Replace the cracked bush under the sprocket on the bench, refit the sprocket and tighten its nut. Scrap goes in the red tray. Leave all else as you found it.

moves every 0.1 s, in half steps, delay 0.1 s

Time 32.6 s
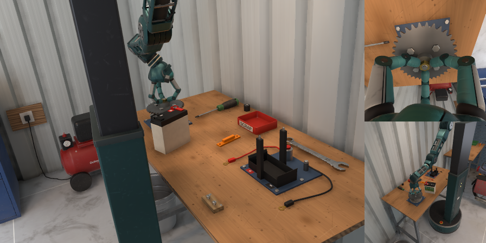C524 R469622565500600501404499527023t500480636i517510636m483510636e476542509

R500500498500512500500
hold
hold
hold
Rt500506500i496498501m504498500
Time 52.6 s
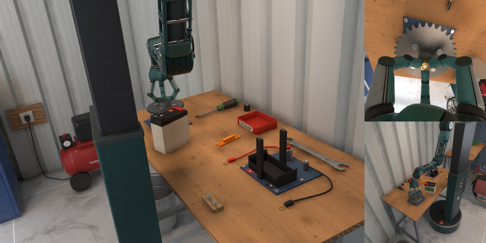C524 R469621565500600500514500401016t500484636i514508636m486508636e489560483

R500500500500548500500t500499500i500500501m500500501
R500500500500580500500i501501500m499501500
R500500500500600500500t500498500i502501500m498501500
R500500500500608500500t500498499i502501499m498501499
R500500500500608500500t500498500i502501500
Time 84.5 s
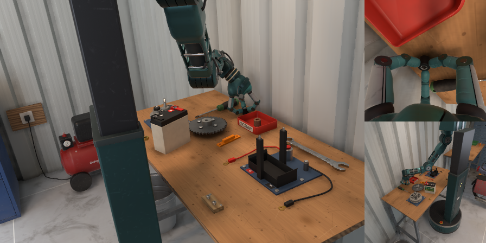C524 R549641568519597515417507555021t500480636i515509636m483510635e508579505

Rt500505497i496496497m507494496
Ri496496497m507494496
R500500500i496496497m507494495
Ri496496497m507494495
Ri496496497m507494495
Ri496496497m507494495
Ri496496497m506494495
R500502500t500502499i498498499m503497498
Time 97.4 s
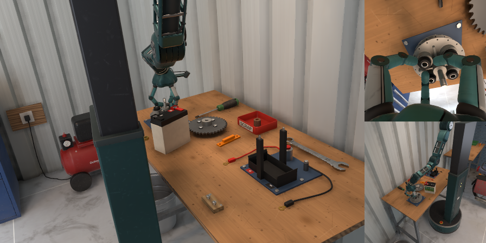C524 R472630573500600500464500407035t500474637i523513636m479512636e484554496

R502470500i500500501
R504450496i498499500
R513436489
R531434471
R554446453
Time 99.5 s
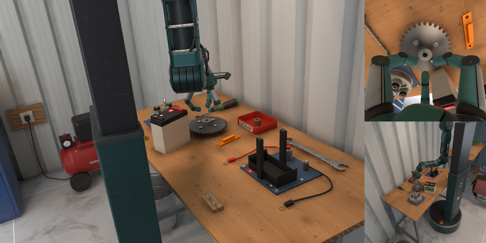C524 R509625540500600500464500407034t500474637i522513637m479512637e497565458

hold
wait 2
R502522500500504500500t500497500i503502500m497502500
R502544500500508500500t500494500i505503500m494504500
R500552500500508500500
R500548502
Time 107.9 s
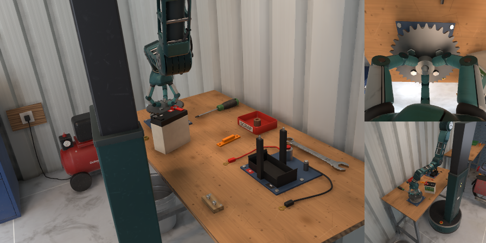C524 R470625564500600500496500400032t500476636i521512636m479512636e488560484

hold
R500502498t500514492i480489485m520489486
Rt500505497i492496496m508496496
Rt500499500i500500501m500500501
Rt500499500i501501500m499501500
Rt500498500i501501500m498501500
Rt500498499i502501499
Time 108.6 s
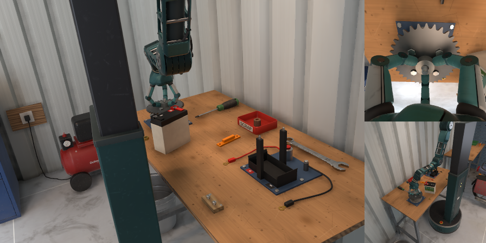C524 R470625564500600500497500400035t500474636i522513637m477513637e488560484

Rt500497500i503501500m497502500
R500500500t500497500m498501500
Rt500499500
hold
hold
hold
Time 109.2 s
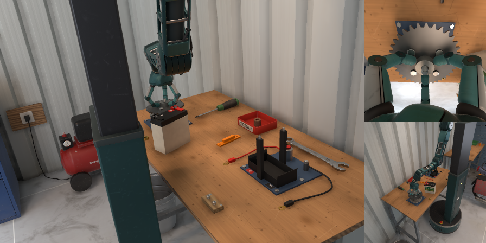C524 R469626564500600500496500400041t500471636i524514636m475515637e488560484

R502496500
R502484500i502501500
R500470498
R494454490500496500500
R487446477500492500500t500500501
R470456453500484500500
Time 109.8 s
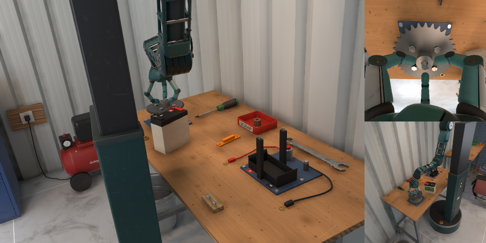C524 R469620564500600500497500400042t500471636i526515637m475515637e489560483

R457476426500478500500
R450492412500478500500
R448504411500478500500
R452524418498478500500
R457544426498480500500
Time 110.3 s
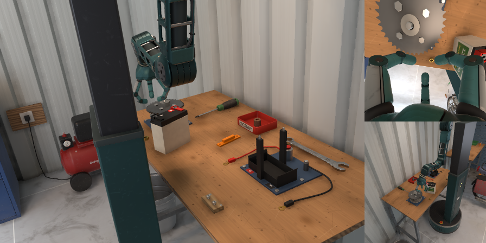C524 R459614545500600501515501401042t500471637i526515637m475515637e491564469

R467564442498482502500
R478576461500484502500
R489568479500488502500
R496548492500490500500
R500526500
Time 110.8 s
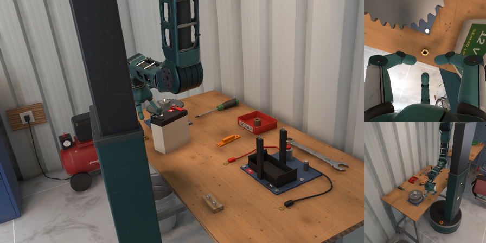C524 R451630532500600500530500405042t500471637i526515637m475515637e493565461

hold
hold
hold
hold
hold
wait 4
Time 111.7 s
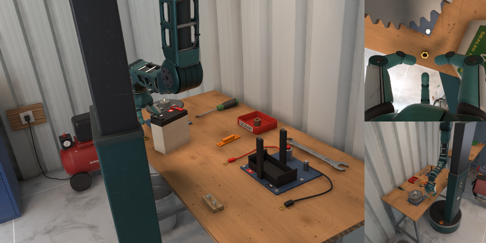C524 R451633532500600500532500405042t500471637i526515637m475515637e493565461

R498516500500506500500t500503500i498499500m503498500
R498532500500512500500t500505500i496497500m505497500
R498540500500516500500t500505500
R500538502500518502500t500504500i496497500m504498500
R500532500500512502500t500500499i497499499m503498498
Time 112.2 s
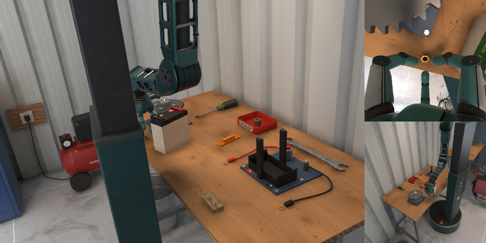C524 R451639532500600500524500403033t500476637i522513637m479512637e492565463

R500526498500506500500t500505496i491495494m510494494
R500520500t500499499i499499499m501499499
R500516500t500504498i494496497m506497497
R500510500t500499502i503502503m495503503
Rm496502503
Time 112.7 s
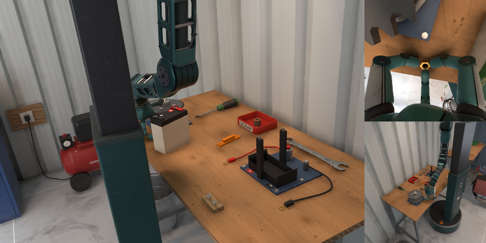C524 R451645532500600500520500402021t500479634i516509633m485508633e491564465

hold
Rm498501501
Rt500503500i498499500m502499500
Rt500505500i496498500m504498500
Rt500505500
Rt500504500i496498500m504498500
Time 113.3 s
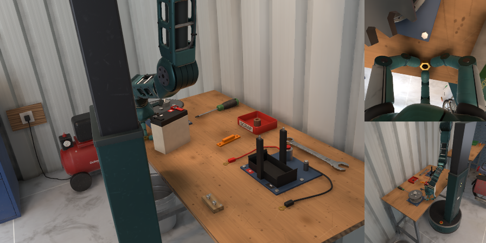C524 R451645532500600500520500402023t500480636i518510636m483510636e491564465

Rt500503500i496498500m504498500
Rt500500499i498499499m502499499
Rt500502498i496497497m505497496
Rt500504496i493496494m508496493
Rm507496495
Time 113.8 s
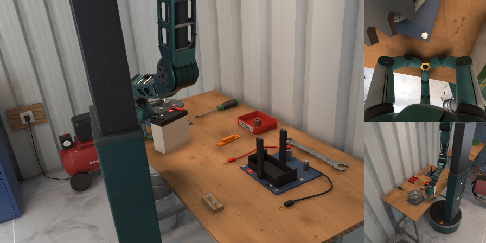C524 R451645532500600500520500402016t500483636i514508636m486508636e491564465

Rt500504498
Ri494496496
hold
hold
hold
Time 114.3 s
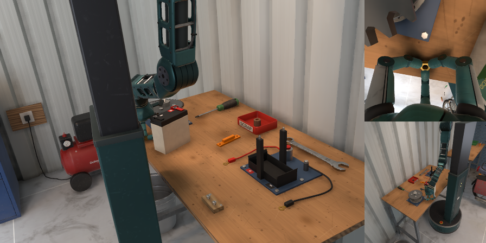C524 R451645532500600500520500402015t500484635i514508635m487508635e491564465

R500488500
R500472500
R500452500500502500500
R502436502500506500500
R504418508500512500500
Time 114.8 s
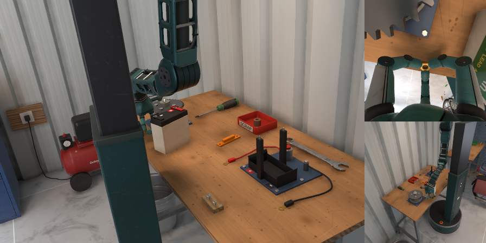C524 R451638532500600500519500402015t500484635i514508635m487508635e492564463

R509406514498518500500
R515402527498522500500
R520408537500528500500
R528426549500532498500
R533450558498536498500
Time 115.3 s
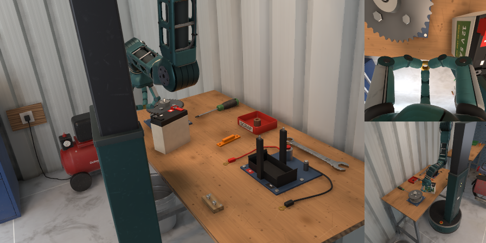C524 R454614538499600500499500400015t500484635i514508635m487508635e491564465

R535472562498536498500
R533488562500536500500
R531496558500536500500
R531500554500536498500
R530504549500536498500
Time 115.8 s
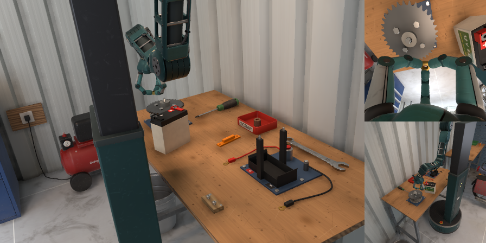C524 R463609554499600499466499406015t500484635i514508635m487508635e486561478

R526510547502536498500
R522516539502532500500
R517524529500526500500
R509528516500516500500
R504528506
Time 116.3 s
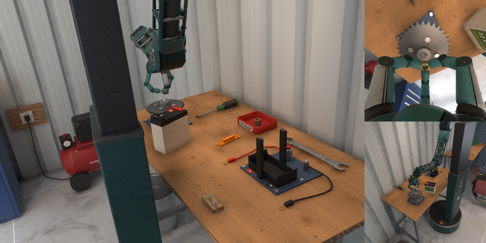C524 R469613564500600499441499419015t500484635i514508635m487508635e484557488

R500518500
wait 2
R500500500i494495496m506496496
Ri494495496m506495496
Ri494495496m506495496
Ri494495496m506495496
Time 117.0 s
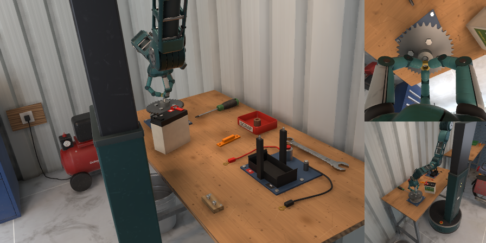C524 R469617565500600500441499420015t500484635i514508635m487508635e484557489

Ri494495496m506495496
Ri494495496m506495496
Ri494495496m505495496
Ri495495496m505495496
Ri495495496m505495496
R500502500i495495496m505495496
R500508500500502500500i495495496m505495496
R500514500i495495496m505495496
R500514500502502498500i495495496m505495496
R500514500i495495496m505495496
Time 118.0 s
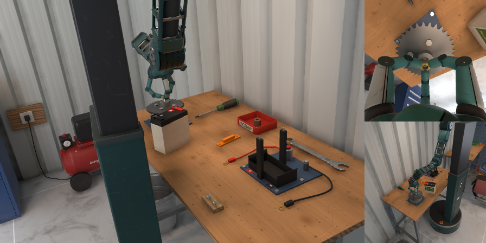C524 R469619565500600500440500420015t500484635i514508635m487508635e483557490

R500512500i495495496m505495496
R500512500i495495496m505495496
Ri495495496m505495496
Ri495495496m505495496
Ri495494496m505495496
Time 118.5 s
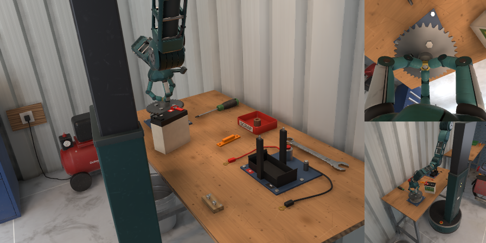C524 R469621565500600501439501420015t500484635i514508635m487508635e483557490

Ri495494496m505495497
Ri495494496m505495497
R500500500i495494496m505495497
R500498500500506500500i495494496m505495496
R502498500500520500500i495494496m505495496
R500498500500540500500i495494496m505495496
R500498500500570500500i495494496m505495496
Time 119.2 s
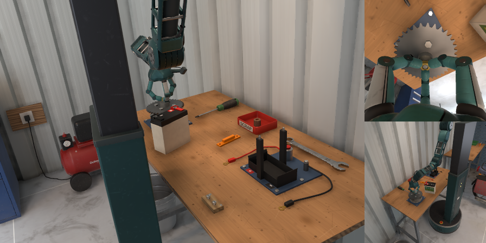C524 R469621565500600501432500427015t500484635i514508635m487508635e483556490

R500498500500598500500i495494496m505495496
R500498500500610500500i495494496m505495496
R500498500500612500500i495494496m505495496
R500498500500608500500t500504497i495494496m505495496
R500498500500602500500i495494496m505495496
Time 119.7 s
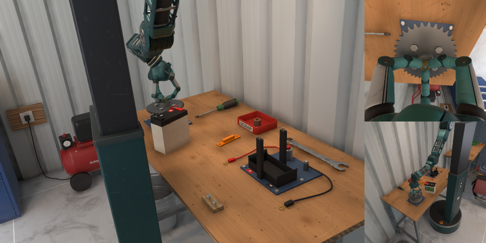C524 R469621565500600501400500508015t500484635i513508635m487508635e476546505

R500498500500570500500i495494496m505495496
R500498500500530500500i495494496m505495496
Ri495494496m505495496
Ri495494496m505495496
Rt500504498i496495497m504495497
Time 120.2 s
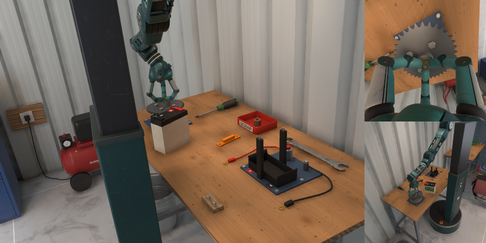C524 R469621565500600501412500547015t500484635i514508635m487508635e475535516

R500498500500494500500t500501499i498498498m502498498
R500498500500486500500t500499500i501500500m499500500
R500500500500454500500t500499500
R500500500500416500500t500498500i501501500m499501500
R500500498500394500500i501501500m498501500
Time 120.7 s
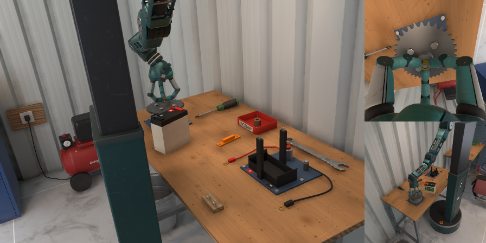C524 R469621565500600500403500525018t500482635i515509636m486508636e475539513

R500500498500388500500
R500500498500388498500t500499499i501500499
R502500498500388498500
R502500498500388500500t500500499
R502500500500388500500t500500501i501500501m499501500
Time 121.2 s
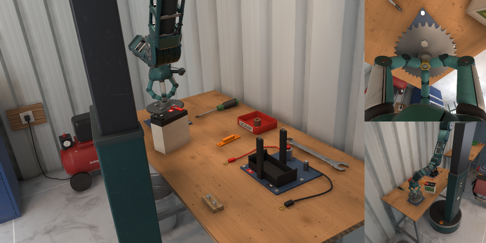C524 R469621565500600500427500431021t500480635i516509635m484509636e481554494

R502500500500392500500
R500500500500396500500
R502500500502422500500
R502500502502464500500
hold
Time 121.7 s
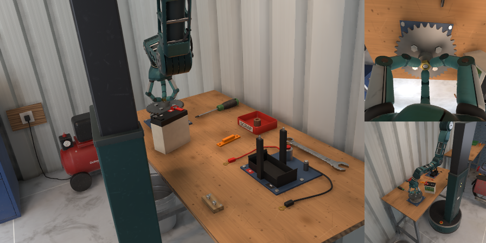C524 R470621565501600500503500400023t500480636i517510636m483510636e488560484

Rt500499501
R500500500500500500500
Ri501500500
Rt500503500i497499500m502499500
R500500498t500505500i496498500m504498500
R500502498500504500500t500505500
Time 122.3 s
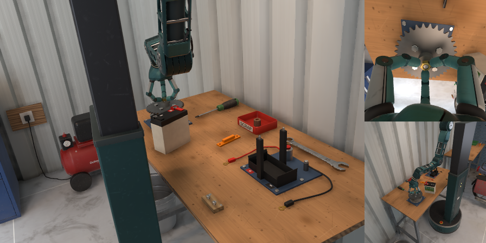C524 R469621565500600500504500400021t500481637i516509636m484509636e489560484

R500502498500508500500t500500499i499500499m501500499
R500502500500518500500t500501498i497498497m503498497
R500502500500550500500t500504496i494496495m506497495
R500500500500584500500t500505497i493496495m507496496
R500498500500604500500
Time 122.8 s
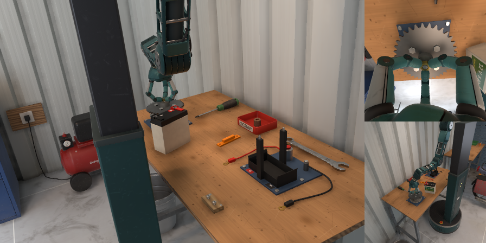C524 R470621565500600500478500402016t500484635i514508635m486508635e488559484

R500498500500612500500
R500498500500612500500
R500498500500612500500
R500498500500614500500
R500498500500612500500
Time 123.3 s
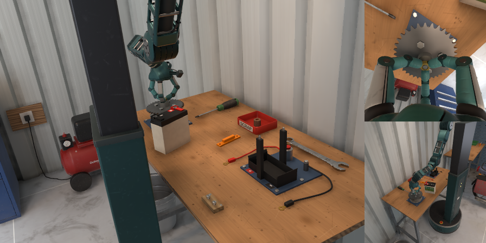C524 R469621565500600500406500467016t500484635i514508635m486508635e479552497

R500498500500608500500
R500498500500604500500
R500498500500572498500
R500498500500532500500
hold
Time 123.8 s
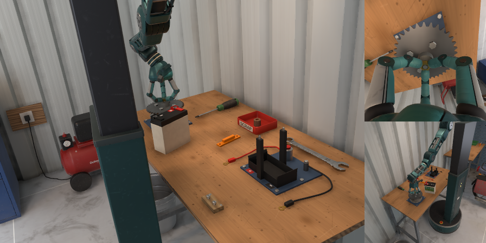C524 R470621565501600500411500546016t500484635i514508635m486508635e475536516

R500498500500500500500
hold
Rt500503498i494496497
Rt500502499i497498498m503498497
R500498500500496500500t500501499i498499499m501499499
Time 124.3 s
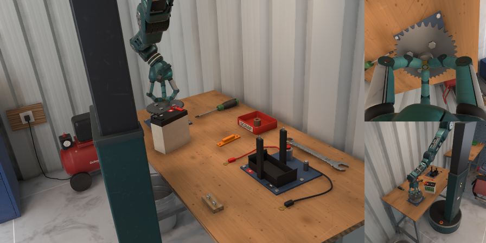C524 R470621565500600500412500547015t500484635i514508635m486508635e474535517

R500498500500490500500t500500499i500500499m499500500
R500500500500458500500t500499500i501501500
R500500500500418500500t500498500i501501500m498501500
R500500498500394500500t500498500i502501500
R500500498500390500500
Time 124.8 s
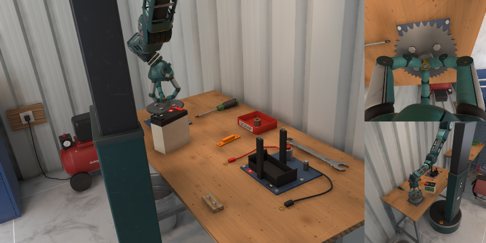C524 R469621565500600500400500508019t500482636i516509636m485509635e475542510

R500500498500388500500
R500500498500388500500
R502500498500388500500m499501500
R502500500500388500500t500499500
R502500500502390500500t500499501m499501501
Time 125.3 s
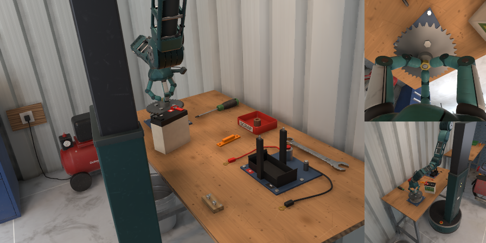C524 R469621565500600499441499419022t500481635i517510636m484509636e483556491

R500500500502394500500i501500501
R502500500502420500500
R502500502502460500500
hold
hold
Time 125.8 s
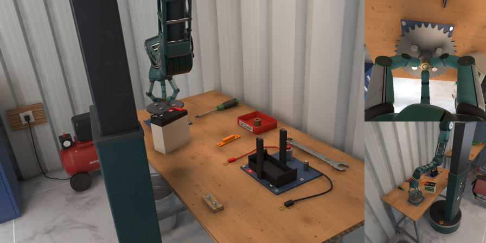C524 R469621565500600501504501400024t500480636i517510637m483510636e489560484

hold
hold
hold
R502502498
hold
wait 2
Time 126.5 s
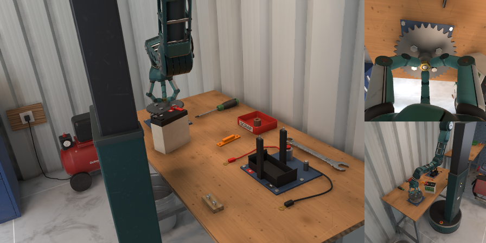C524 R470621565500600500504500400024t500480636i517510637m483510636e489560483

Rt500505500i496497500m504498500
R500500500500502500500
R500500500500506500500t500505500i496497500m504498500
R500500500500516500500t500501499i498499498m502499498
R500500498498548500500t500502497i496498496m505497496
R500502498498582500500t500503496i495497495m506497495
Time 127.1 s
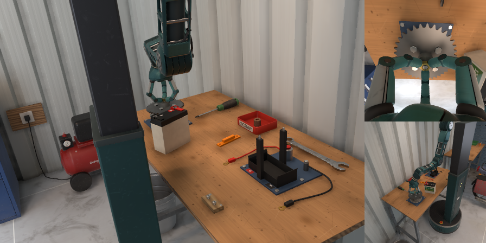C524 R470621565500600500494500400017t500483637i514508636m485508637e489560484

R498500500500602500500t500504497i496497497
R500498500502610498500i495497497
R500498500502612500500t500505498m506496496
R500498500500614500500t500505497i494497496m507496495
R500498502500614500500
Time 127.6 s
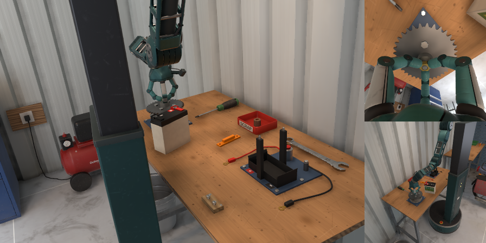C524 R470622564500600500416500446015t500484635i513508635m486508636e481555493

R500498502500612500500
R500498500500608500500
R500498502500602500500
R500498500500576500500
R502496500500540500500
